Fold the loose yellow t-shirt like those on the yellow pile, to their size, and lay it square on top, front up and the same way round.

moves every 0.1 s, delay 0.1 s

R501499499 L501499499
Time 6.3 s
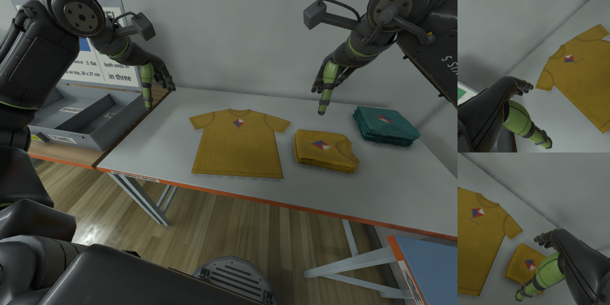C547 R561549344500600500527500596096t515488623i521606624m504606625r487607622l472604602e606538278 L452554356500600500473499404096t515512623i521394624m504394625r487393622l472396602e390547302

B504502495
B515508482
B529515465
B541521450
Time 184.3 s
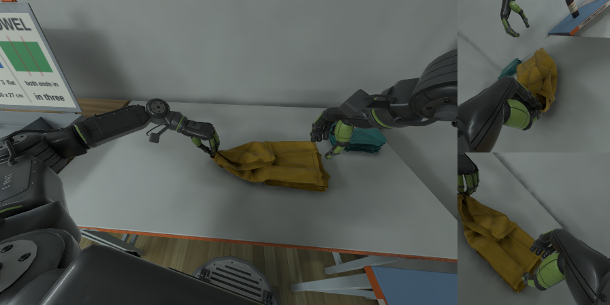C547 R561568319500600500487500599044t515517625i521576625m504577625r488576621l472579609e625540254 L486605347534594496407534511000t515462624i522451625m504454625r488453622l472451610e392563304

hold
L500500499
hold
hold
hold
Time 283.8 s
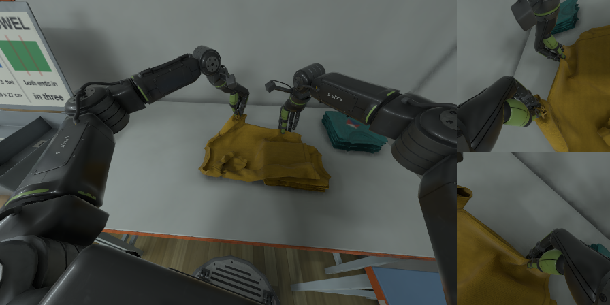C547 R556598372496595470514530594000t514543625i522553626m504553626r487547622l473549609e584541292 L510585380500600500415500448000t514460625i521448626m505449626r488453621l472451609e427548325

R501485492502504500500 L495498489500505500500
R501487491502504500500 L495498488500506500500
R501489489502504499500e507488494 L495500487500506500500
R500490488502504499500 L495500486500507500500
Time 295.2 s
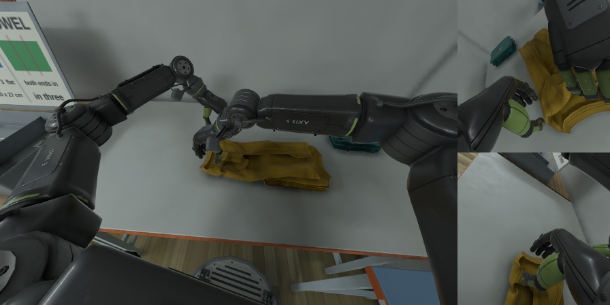C547 R485593332501600500412501547044t515517624i521576625m504576625r487577622l473579609e576537294 L491593367500600500401500513036t515479624i521428625m504427625r487427622l472426609e415556321

R501507499e498502501 L500507498
R500511499e498503501 L500511498
R500513499 L500514497
R500514499 L500515497
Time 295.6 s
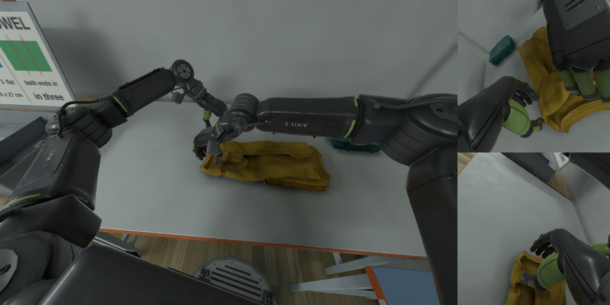C547 R485596332501600500412501547044t515517624i521576625m504576625r487577622l473579609e576537294 L490596367500600500401500513036t515479624i521428625m504427625r487427622l472426609e415557321

R500514499 L501515497
R501515499 L501516497
R501514499 L500515497
R500513499 L500514497e499504499
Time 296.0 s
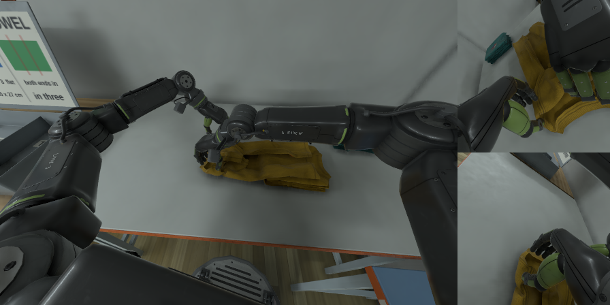C547 R485603332501600500412501547044t515517624i521576625m504576625r487577622l473579609e576541295 L490603366500600500401500513036t515479624i521428625m504427625r487427622l472426609e414560320

R500511499 L500512497e498501499
R501508500 L500509498e499503499
R501505499 L500505498
hold
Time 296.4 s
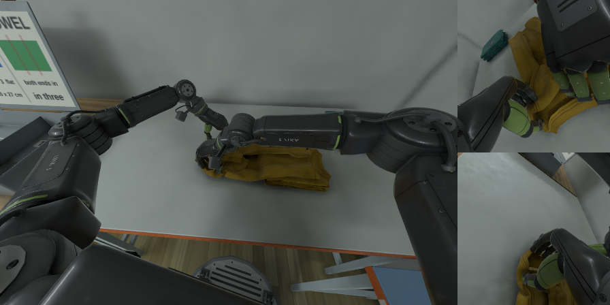C547 R485608332501600500412501547044t515517624i521576625m504576625r487577622l473579609e575544296 L490609365500600500401500513036t515479624i521428625m504427625r487427622l472426609e413562319

hold
hold
hold
R501500499 L501500499
R501502499 L501501499
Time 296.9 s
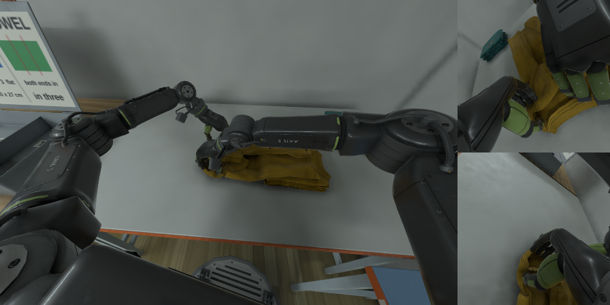C547 R485609332501600500412501547044t515517624i521576625m504576625r487577622l473579609e575544296 L490610365500600500401500513036t515479624i521428625m504427625r487427622l472426609e413563319

hold
hold
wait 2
R500500499 L500500499
R500501499 L500501499
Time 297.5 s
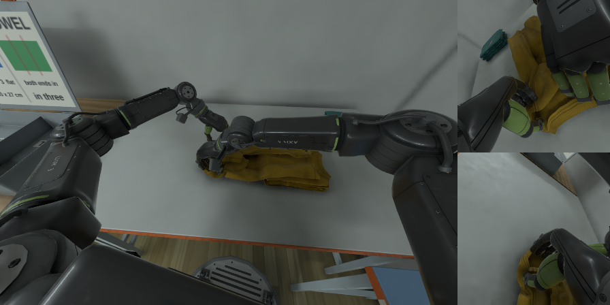C547 R485610332501600500412501547044t515517624i521576625m504576625r487577622l473579609e575544296 L490610365500600500401500513036t515479624i521428625m504427625r487427622l472426609e413563319

hold
hold
L501499499
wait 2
R501501499 L501500499
L501501499
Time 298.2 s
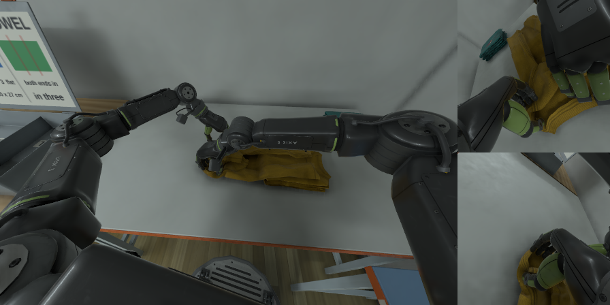C547 R485610332501600500412501547044t515517624i521576625m504576625r487577622l473579609e575545296 L490611365500600500401500513036t515479624i521428625m504427625r487427622l472426609e413563319

R501501499
hold
L500499499
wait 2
R501502499 L500501499m500501500
R501503499
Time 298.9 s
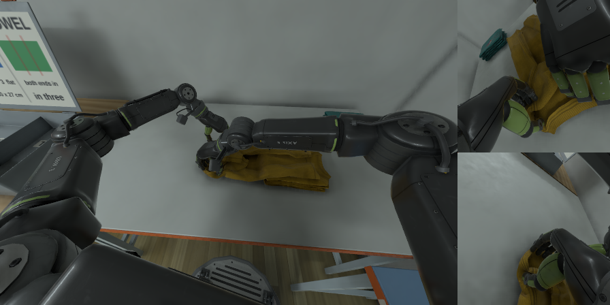C547 R485610332501600500412501547044t515517624i521576625m504576625r487577622l473579609e575545296 L490612365500600500401500513036t515479624i521428625m504427625r487427622l472426609e413563319

L501501499
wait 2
Rt500501501m500501501
hold
L500501499
L500502499m500499500
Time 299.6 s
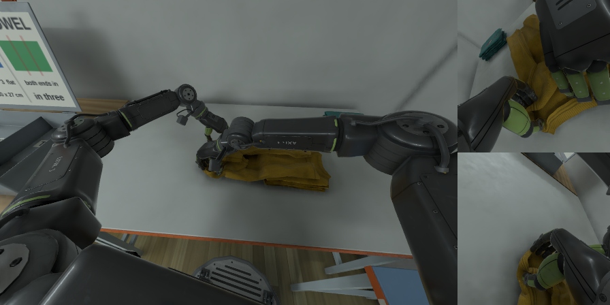C547 R485610333501600500412501547044t515517625i521576625m504576625r487577622l473579609e575545296 L490612365501600500401501513036t515479624i521428625m504428625r487427622l472426609e413564319

Li500500501
hold
Rt500500499
Li500499500
Rt500506499i500495500m500495500r500494500l500494500 Lt500496501i500507500m500504501r500505500l500505500
Rt500505500
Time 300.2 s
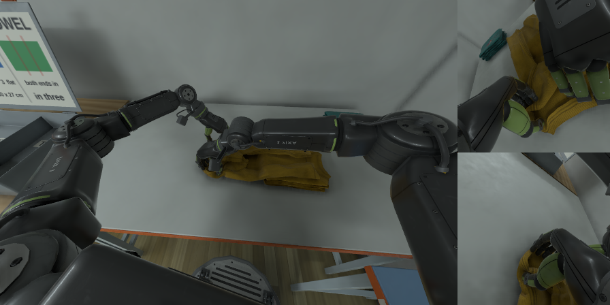C547 R485610333501600500412501547044t515517624i521576625m504576625r487577622l473579609e575545296 L490612365501600500401501513036t515479624i521428626m504428625r487427622l472426609e413564319

R501502498i500495500m500495500l500494500 Lt500496500m500505500r500505500l500505500
Rt500504500i500495500m500495500r500494500l500495500 Lt500494500i500508500m500505500r500505500l500505500
R501502499t500504500i500495500m500495500r500494500l500495500 Lt500494500i500508500m500505500r500505500l500505500
Rt501505500i500495500m500495500r500494500l500495500 Li500508499m500505500r500505500l500505500
